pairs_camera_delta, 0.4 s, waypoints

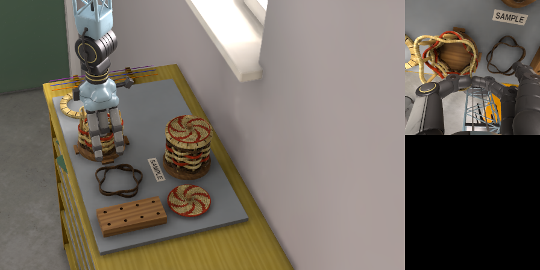R -291 -15 1813, -9 76 65, 43 62 -66, 0, tips 0 -14 158, 30 95 176, 0 7 160, -30 102 174. Base. Camera 1315, 7 -76 -65

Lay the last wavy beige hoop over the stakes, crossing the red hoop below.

position x=-1 y=+17 z=+15 rotation rx=+0.1 ry=+0.0 rz=+0.0 thumb thumb_x=+0 thumb_y=+13 thumb_z=-9 index index_x=+0 index_y=+1 index_z=+0 middle middle_x=+0 middle_y=-18 middle_z=-12 ring ring_x=+0 ring_y=+6 ring_z=-4 | base forward=+0 left=+0 turn_left=+0.0
